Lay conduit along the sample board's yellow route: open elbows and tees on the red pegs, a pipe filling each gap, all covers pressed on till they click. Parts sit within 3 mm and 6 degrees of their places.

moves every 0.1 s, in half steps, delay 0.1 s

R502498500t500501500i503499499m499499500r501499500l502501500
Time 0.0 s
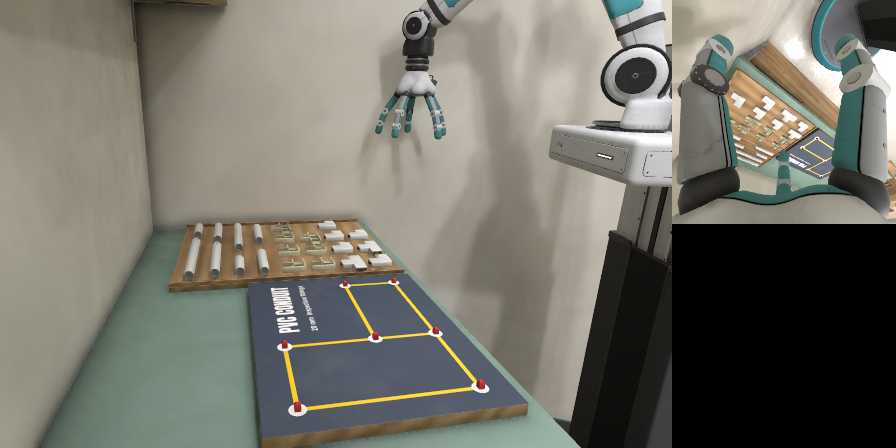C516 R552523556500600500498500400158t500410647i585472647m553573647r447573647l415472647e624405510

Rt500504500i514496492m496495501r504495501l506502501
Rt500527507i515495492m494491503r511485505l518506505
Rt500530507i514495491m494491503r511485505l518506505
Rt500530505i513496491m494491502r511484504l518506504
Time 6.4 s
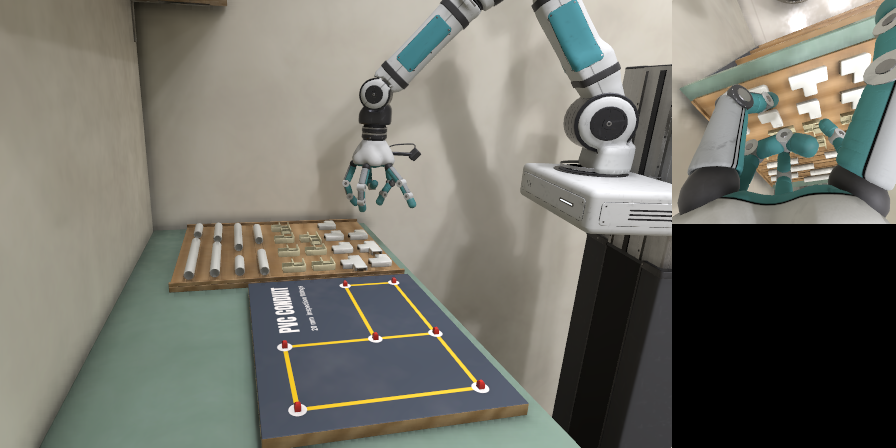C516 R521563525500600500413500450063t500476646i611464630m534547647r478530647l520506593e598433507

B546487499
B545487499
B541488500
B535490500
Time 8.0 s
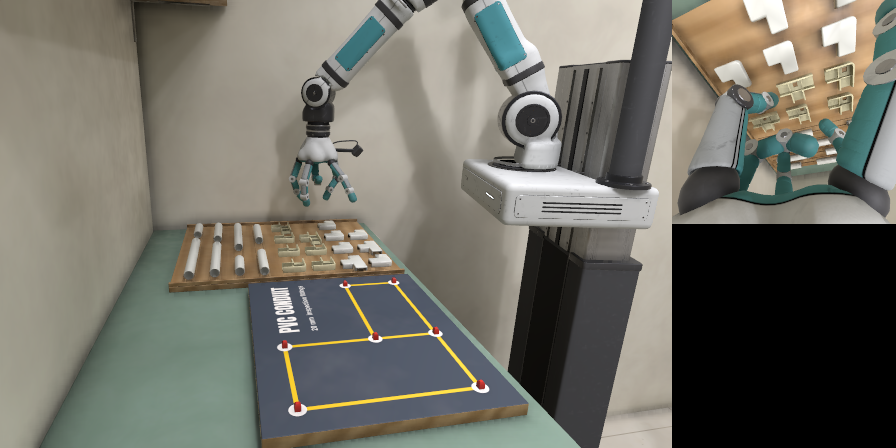C516 R491563534500600500413500450063t500476646i611464630m534547647r478530647l520506593e565433517

R500548500
R500564500
R500562500
R500548500
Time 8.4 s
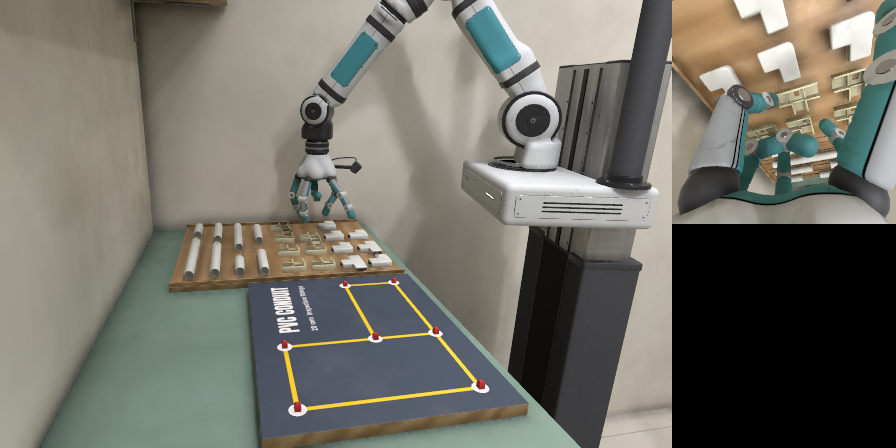C516 R490575534501600500413500450063t500476646i611464630m534547647r478530647l520506593e558437518

R502526500
R502510500
hold
hold
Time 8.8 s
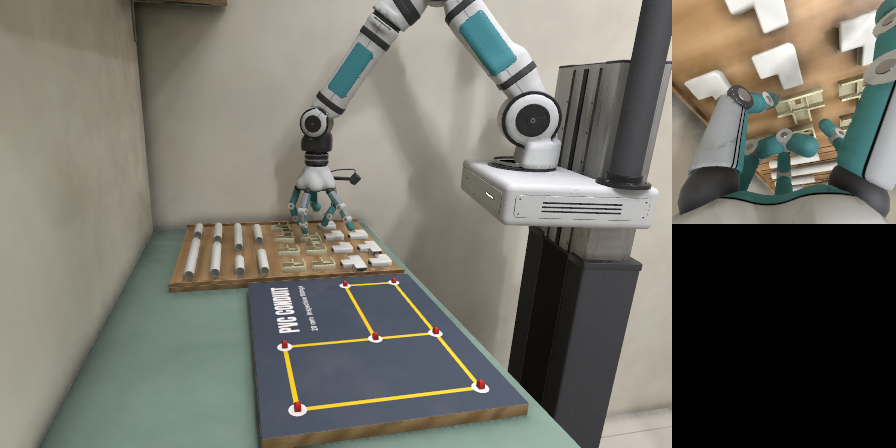C516 R490581534500600500413500450063t500476646i611464630m534547647r478530647l520506593e554440519

hold
Rt500506500
hold
hold
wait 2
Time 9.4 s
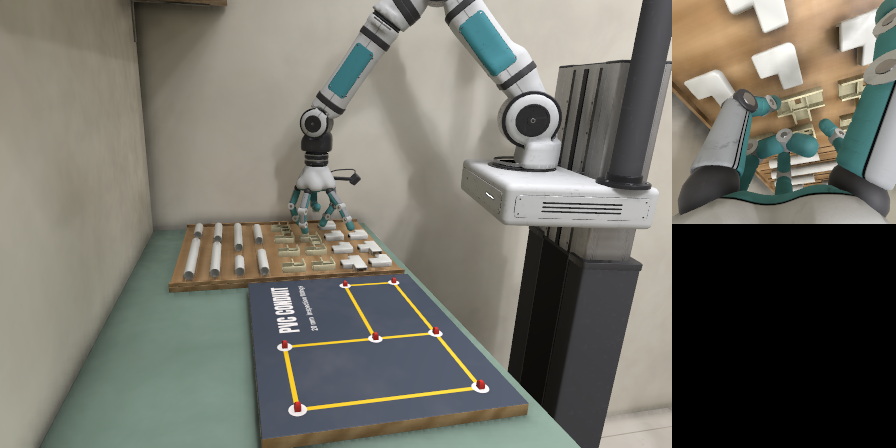C516 R490581534500600500413500450059t500481646i611464630m534547647r478530647l520506593e554440519

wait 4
R504512500
R504522500
R504524500
R502520502
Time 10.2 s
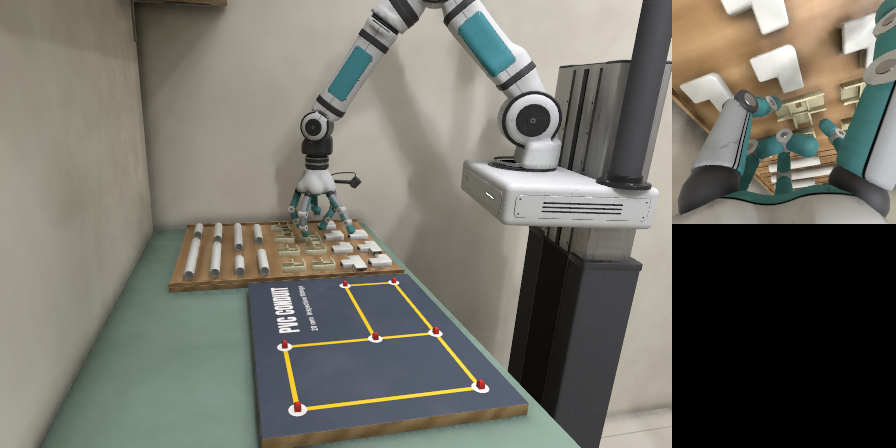C516 R490583534500600500413500450059t500481646i611464630m534547647r478530647l520506593e552441520

R502514502
R502508500
hold
hold
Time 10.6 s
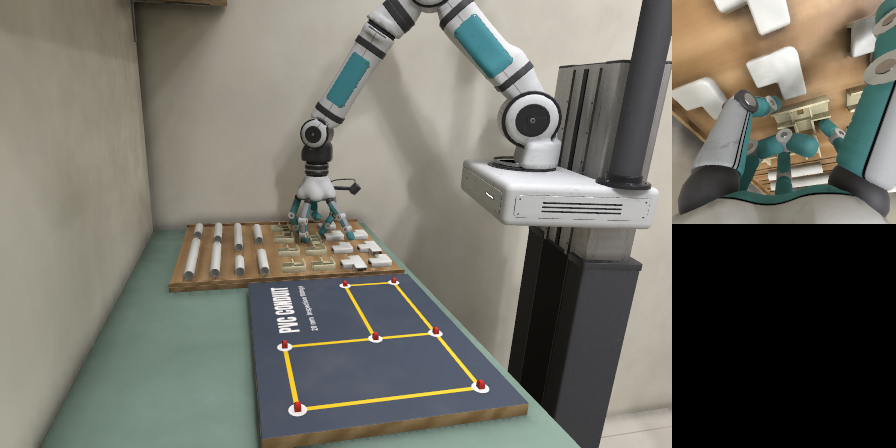C516 R490587534500600500413500450059t500481646i611464630m534547647r478530647l520506593e550443520

hold
Rt500508500m495493500r505494500
hold
Rt500507500
hold
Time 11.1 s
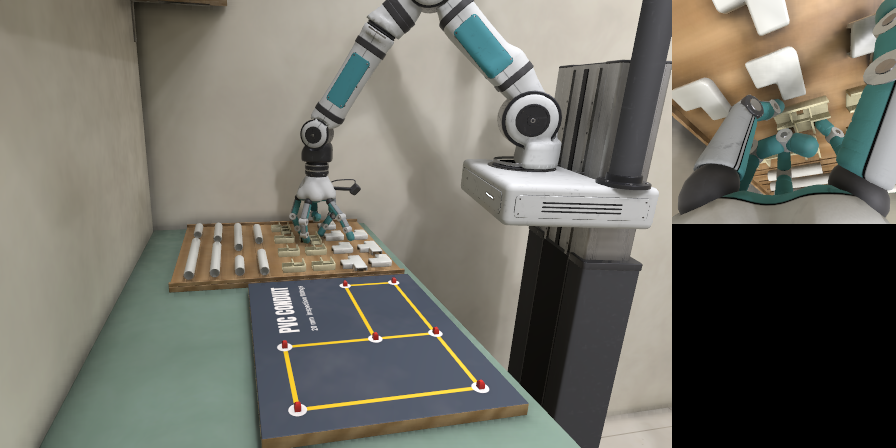C516 R490587534500600500413500450047t500488647i611464630m530541647r482525647l520506593e550443520

Rt500504500r502496499
Rt500505499m498498499r503494498
Rt500506498m497497499r503492497
Rt500506496m497496498r504491496
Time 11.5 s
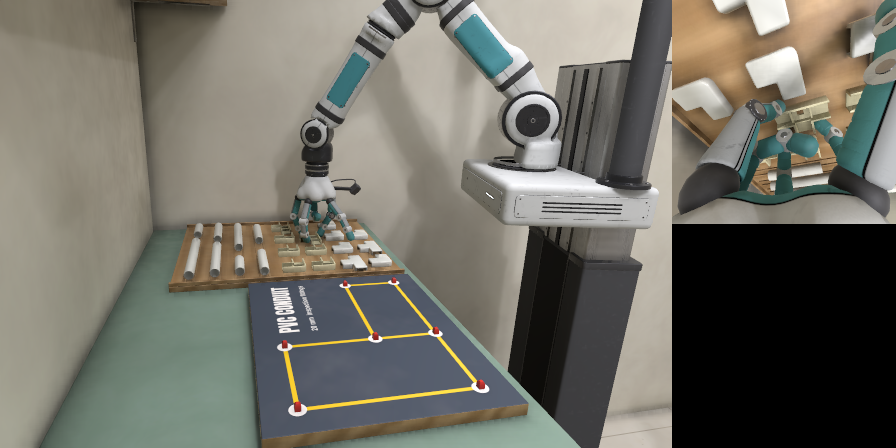C516 R490587534500600500413500450045t500489648i611464630m529541647r482525647l520506593e550443520

Rt500507495m497495499r505490495
Rt500507493r505489494
hold
hold
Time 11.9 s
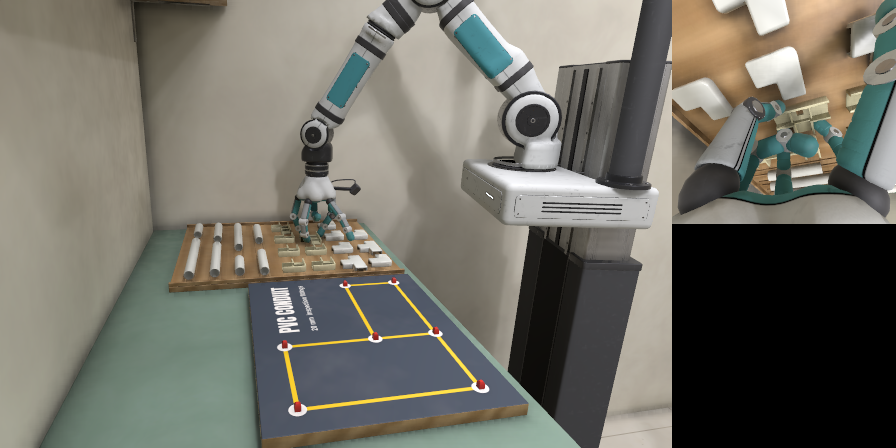C516 R490587534500600500413500450043t500489646i611464630m528540646r483523646l520506593e550443520

R502486502
R504470498
R511450481
R521438457
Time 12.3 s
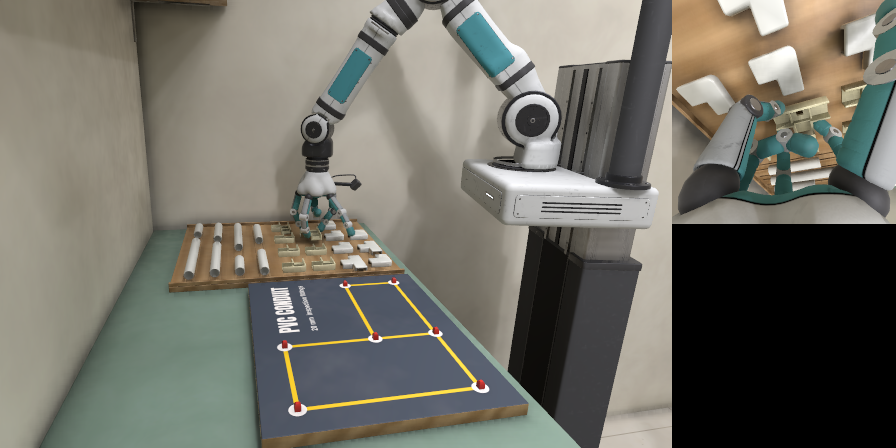C516 R491583533500600500413500450043t500488645i611464630m528539646r482523646l520506593e552441520

R535452424
R547476399
R552492387
R552498385
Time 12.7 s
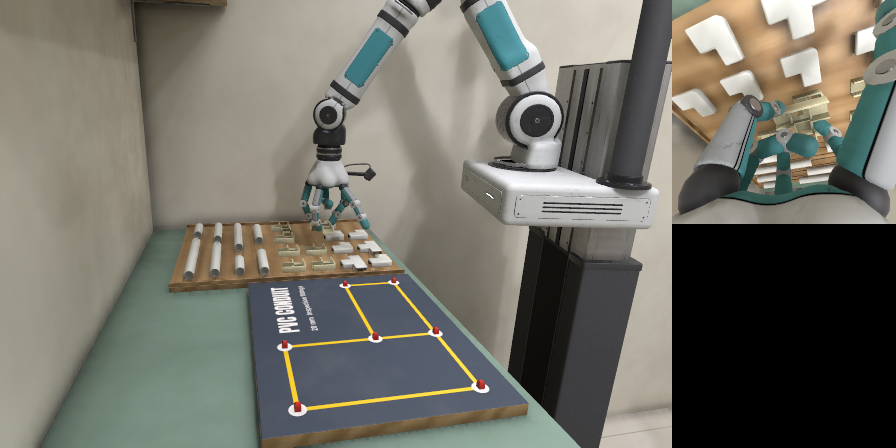C516 R500574512500600501413500450043t500488645i611464630m528539646r482523646l520506593e565432509

R552500385
R554498387
R554498387
R552500385
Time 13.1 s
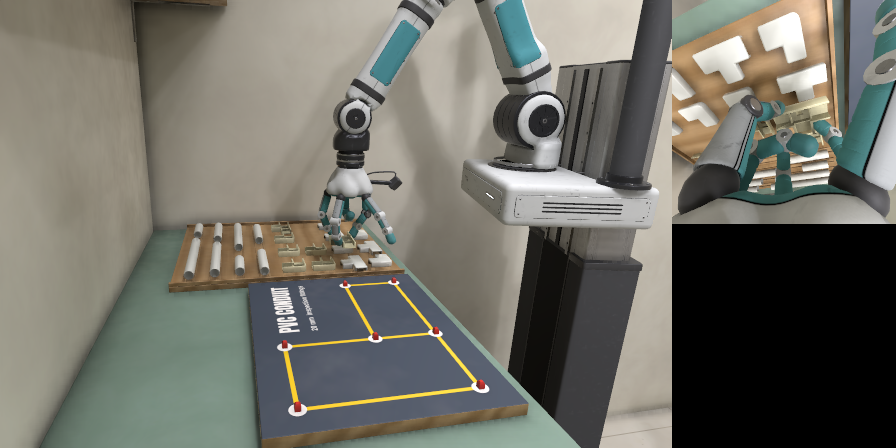C516 R511574490500600501413500450043t500488645i611464630m528539646r482523646l520506593e570430501

R552500385
R554500387
R554498387
R552498387
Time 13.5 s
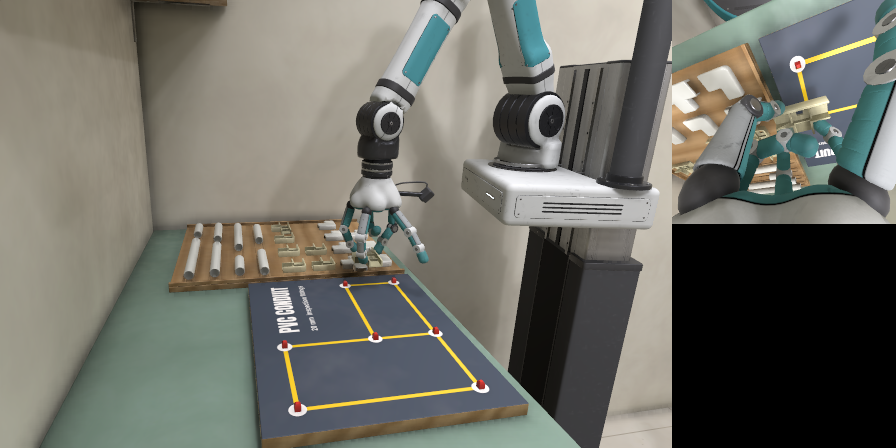C516 R522574464500600501413500450043t500488645i611464630m528539646r482523646l520506593e575429492

R552500385
R552500385
R552500385
R550500389
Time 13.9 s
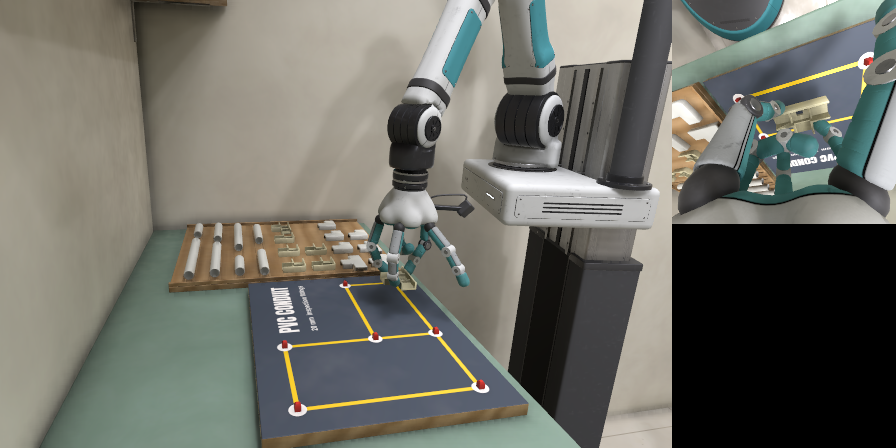C516 R534574439500600501413500450043t500488645i611464630m528539646r482523646l520506593e578430482

R545508405
R533520426
R519530455498498500500
R510534479
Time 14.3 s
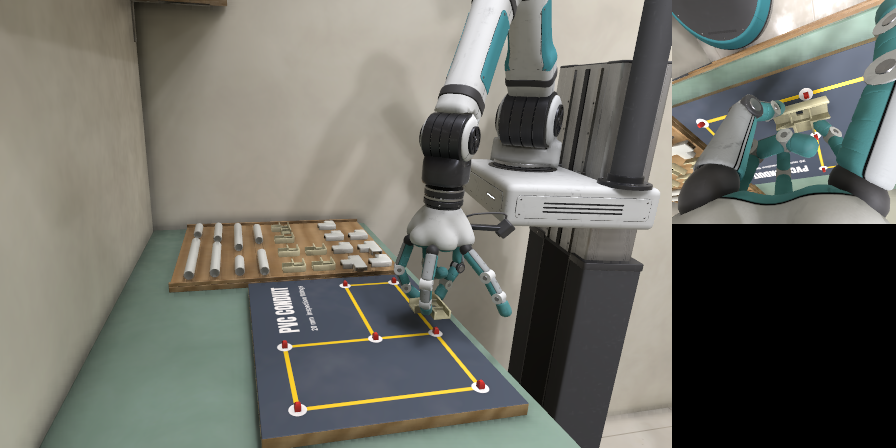C516 R543579419500600501413500450043t500488645i611464630m528539646r482523646l520506593e579435469

R504522494498500500500
R502508500
hold
hold
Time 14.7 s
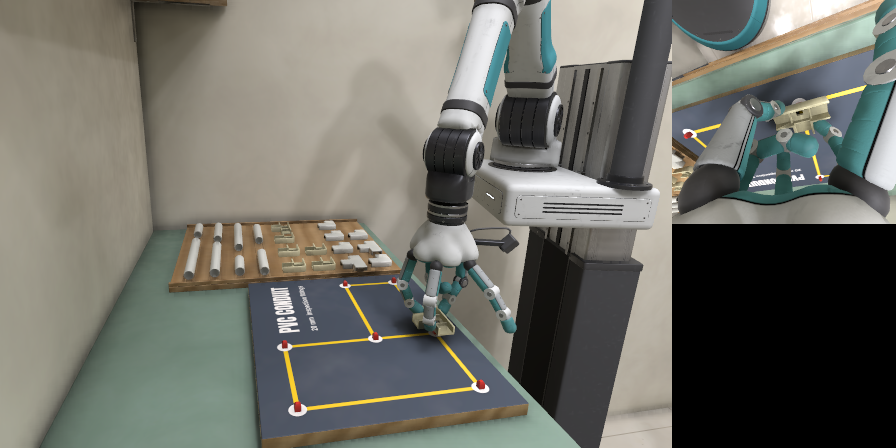C516 R543582418500600500413500450043t500488645i611464630m528539646r482523646l520506593e578436467

R500504500496498500500
R500512500494498500500
R500514500
R502510500
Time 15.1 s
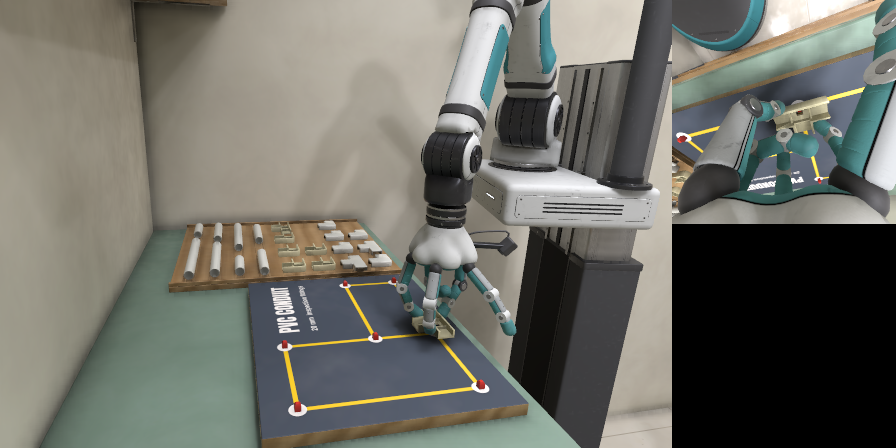C516 R543584418500600498414499449043t500488645i611464630m528539646r482523646l520506593e577437467

R502508500
R502508502
hold
hold
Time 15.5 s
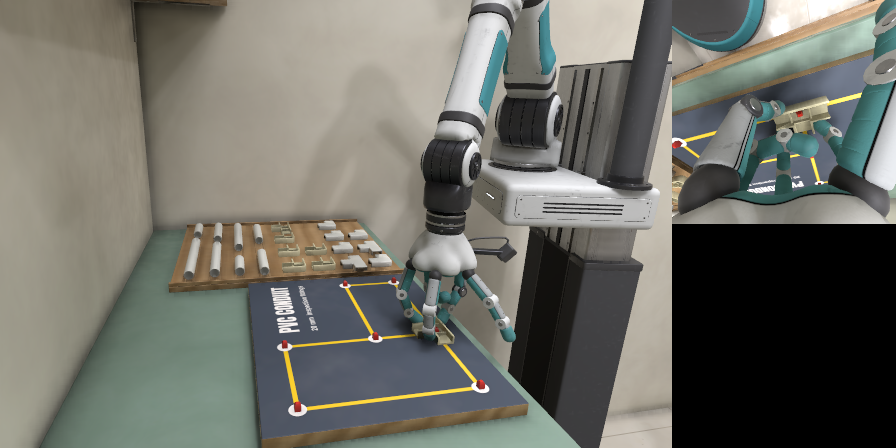C516 R543586418500600498414499449043t500488645i611464630m528539646r482523646l520506593e576438465

hold
Rt500489498m508511500r495507499
Rm509513500r496506498
Rt500490498m510513500r496506498
Rt500484501m503504500r496506501
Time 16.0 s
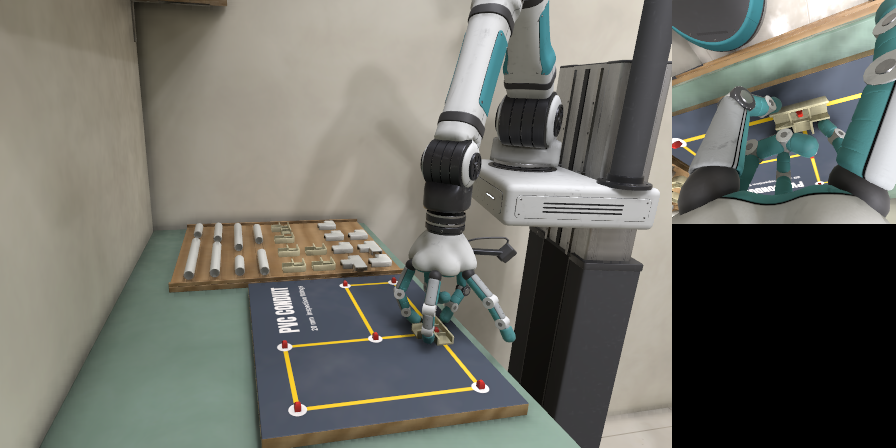C516 R543586418500600498414499449060t500480643i611464630m535549646r479527644l520506593e576438465

Rt500488502m498497500r499503502
Rt500492503m497495500
Rm497496500r501499502
Rr501499501
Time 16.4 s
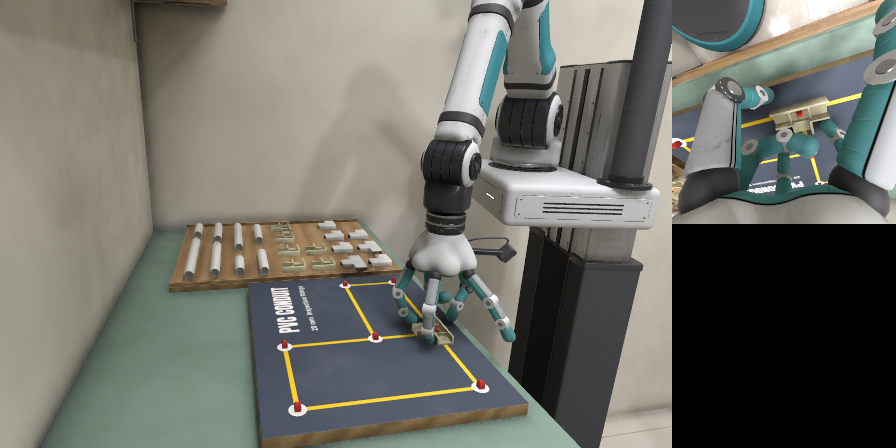C516 R543586418500600498414499449070t500467646i611464630m534548646r478530646l520506593e576438465

hold
hold
R502484502
R500470506500498500500
R489454517500490502500
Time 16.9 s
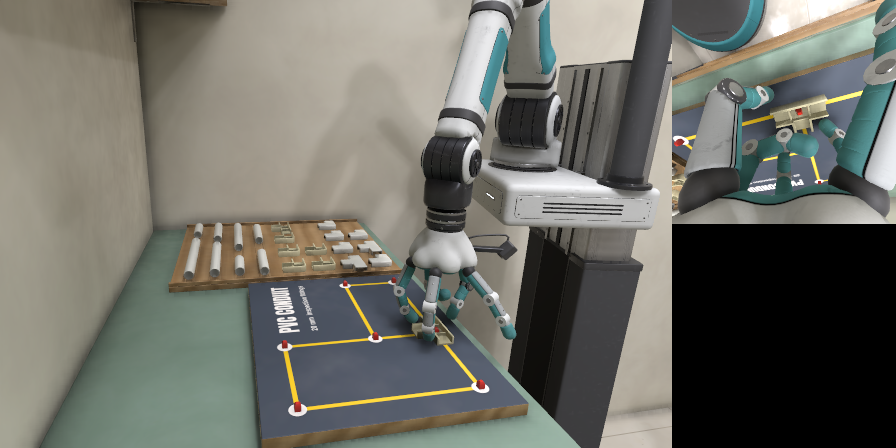C516 R543584418500600498414499449069t500467646i611464630m534547646r478530646l520506593e577438466

R474446534500480502500
R454458561500466500500
R438478584502452500500
R429492593502446500500
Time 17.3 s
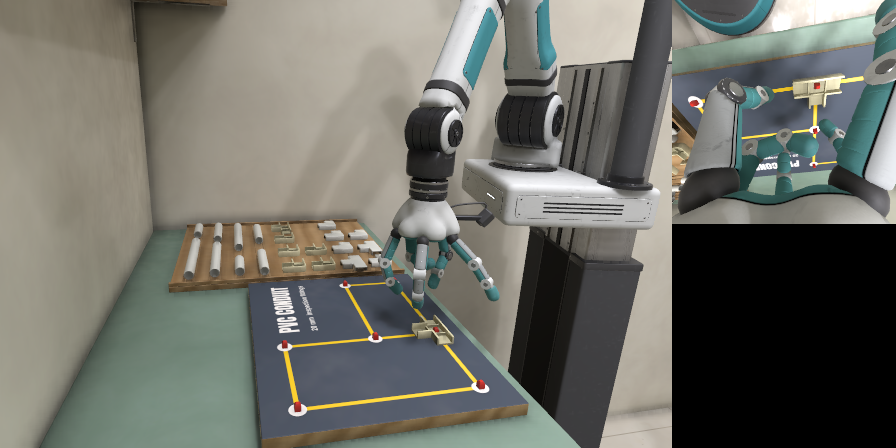C516 R535575428500600497426498432069t500467646i611464630m534547646r478530646l520506593e579432475

R429498593502446502500
R429500593502446502500
R429498593502446502500
R429498593504446502500
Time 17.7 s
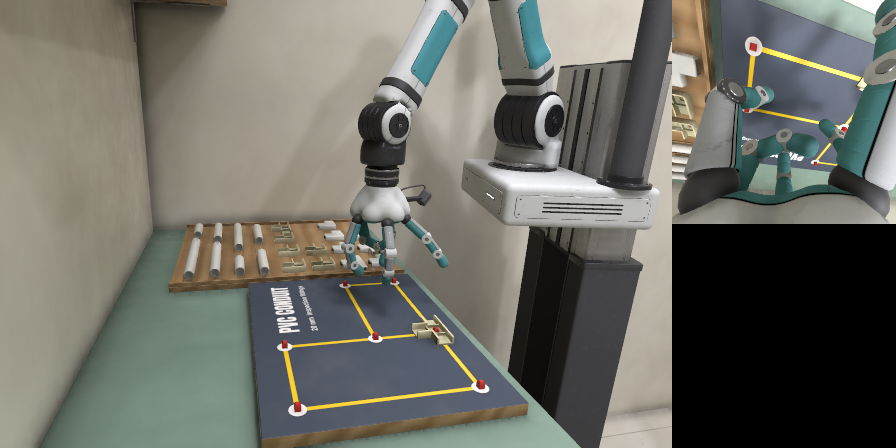C516 R519574448500600498460498408069t500467646i611464630m534547646r478530646l520506593e573432484

R429500593504446502500
R429500591502446502500
R432500589502448502500
R442508578502456502500
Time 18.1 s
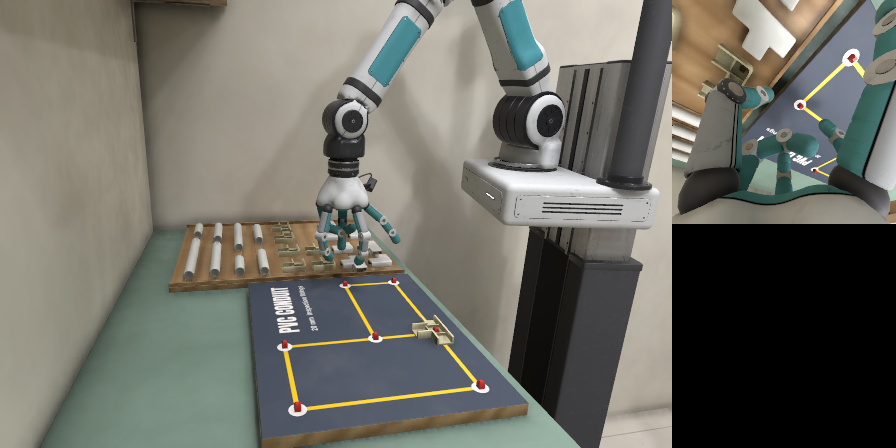C516 R503574468500600499501499400069t500467646i611464630m534547646r478530646l520506593e566433491

R456518561502464502500
R473528538502478502500
R487532519502490502500
R495520508502496502500
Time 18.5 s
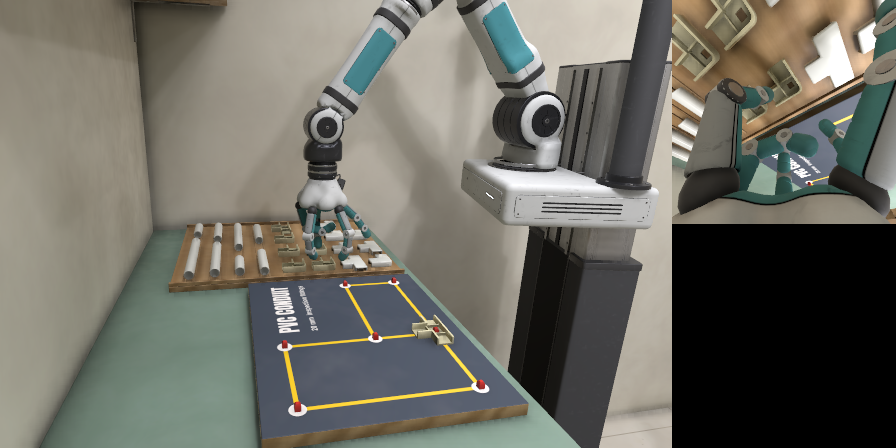C516 R494579479500600499523499403069t500467646i611464630m534547646r478530646l520506593e558437495

hold
R504498502500500500500
hold
hold
Rm494491500r506492500
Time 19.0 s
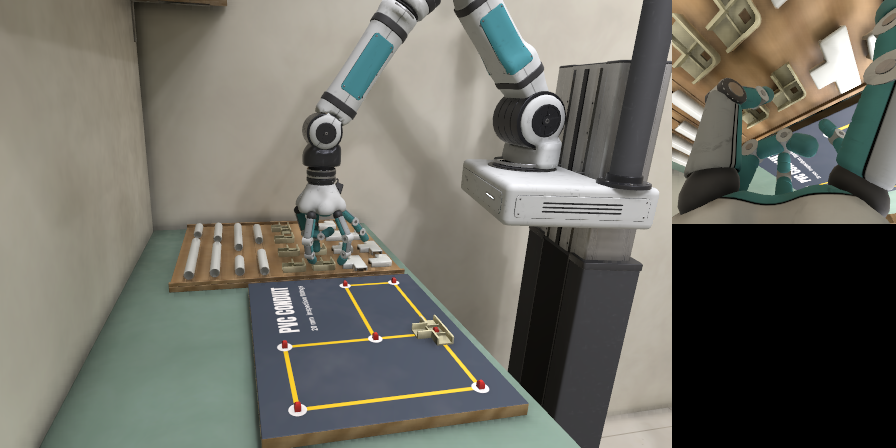C516 R494581480500600500524500403069t500467646i611464630m534547646r478530646l520506593e556438495

Rm495492502r505493501
Rm495492502r505493500
Rm494492502r504495500
Rm493491500
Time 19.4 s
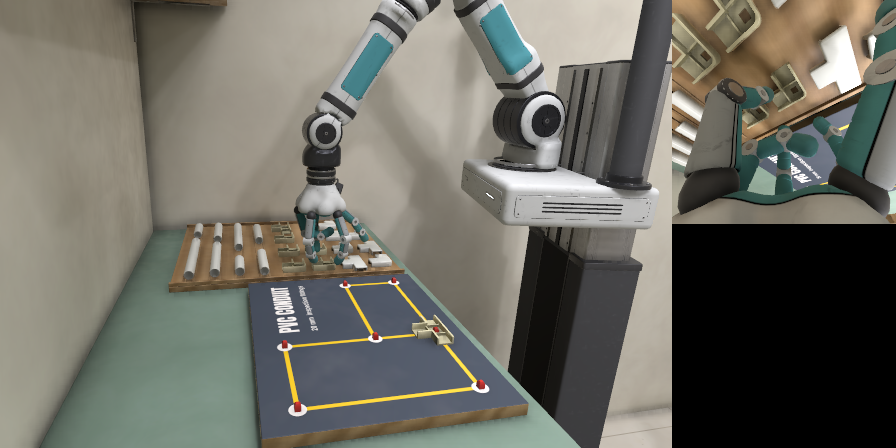C516 R494581480500600500524500403057t500467646i611464630m529539648r483523647l520506593e556438495

Rm493490500
Rm492490499
Rm493490498
Rm494492498
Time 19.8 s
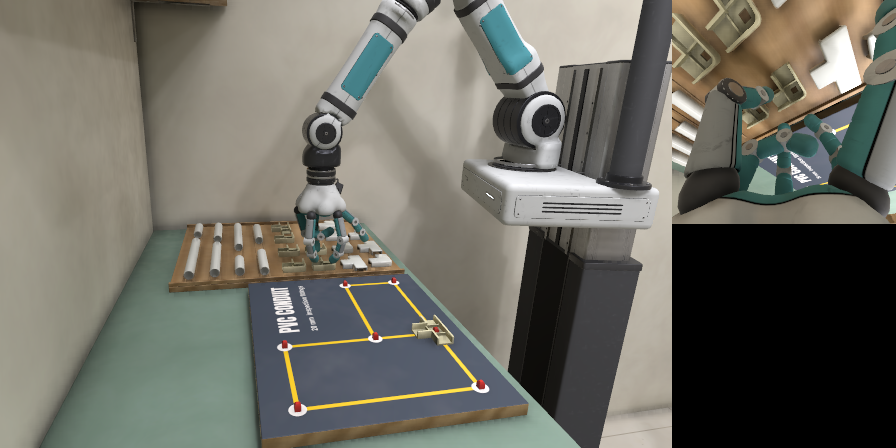C516 R494581480500600500524500403045t500467646i611464630m520528648r485520647l520506593e556438495

hold
hold
R502510502
R502522502
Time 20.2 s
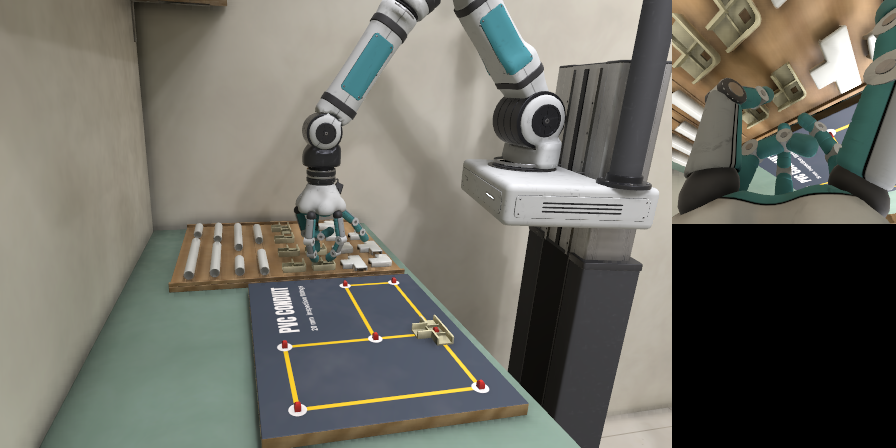C516 R494581480500600500524500403040t500467646i611464630m516521646r485520647l520506593e556438495

R500524500
R500520500
R502514502
R502506502
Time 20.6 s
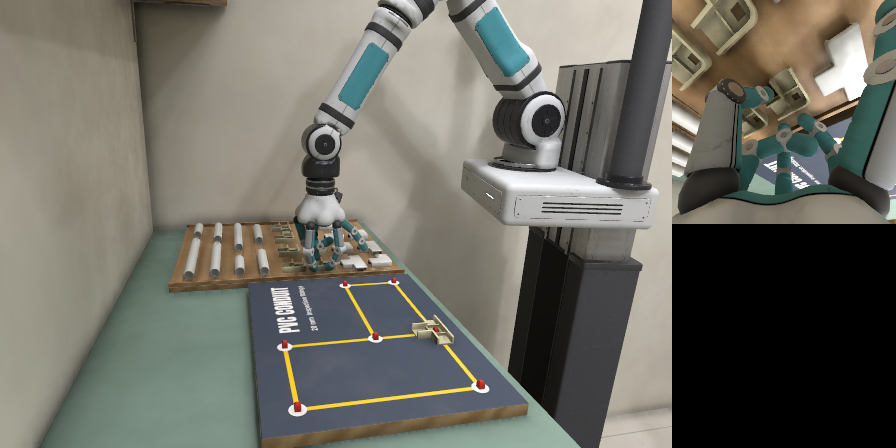C516 R494587480500600500524500403040t500467646i611464630m515521646r485520647l520506593e552442494

hold
R502500502
hold
hold
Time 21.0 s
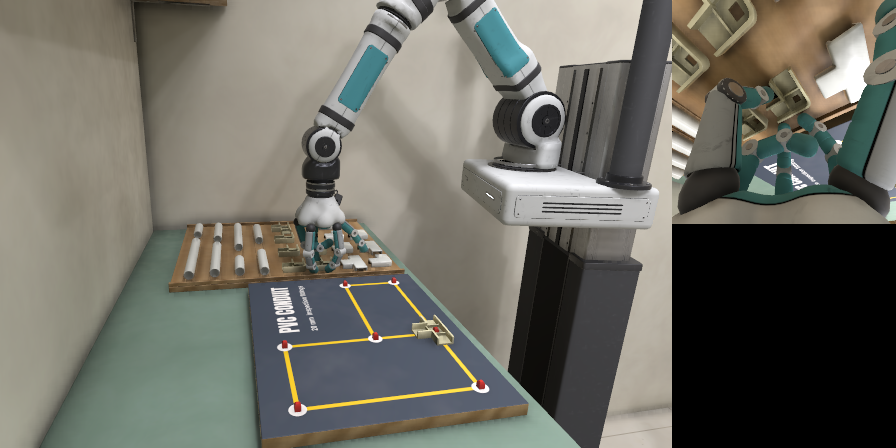C516 R494587480500600500524500403040t500467646i611464630m515521646r485520647l520506593e552442494

Rt500509501m495494501r505493500
hold
Rt500507500m495493500
Rm496494499
Rt500502498r502496498
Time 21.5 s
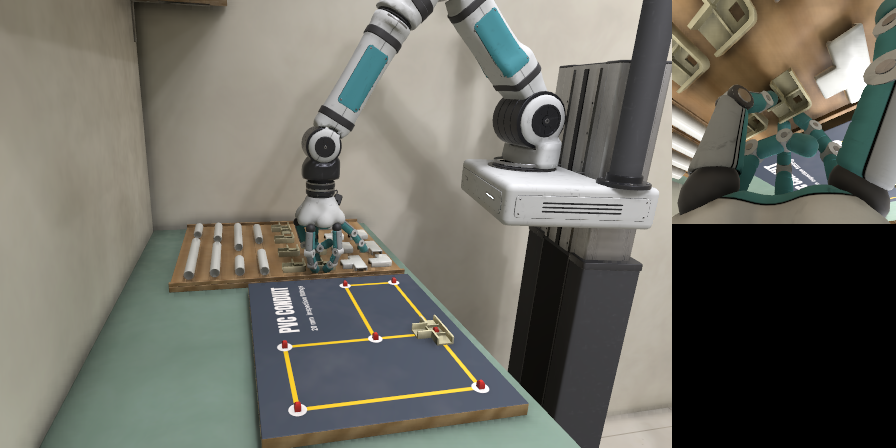C516 R494587480500600500524500403027t500474647i611464630m511516648r489515648l520506593e552442494

Rt500503498m497494498r503495497
Rt500505497m496493497r504494496
Rt500506497m496493496r504494496
Rt500508497r504494497
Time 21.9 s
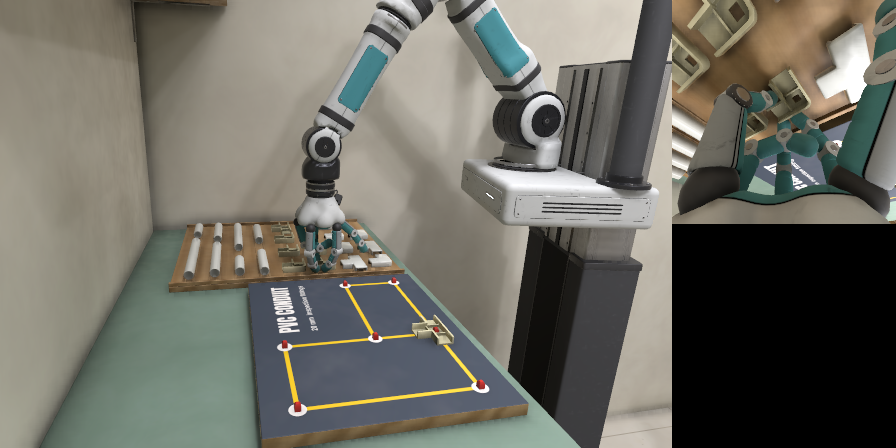C516 R494587480500600500524500403023t500474647i611464630m510513647r490513646l520506593e552442494

Rt500510497m497494495
hold
hold
R504484502
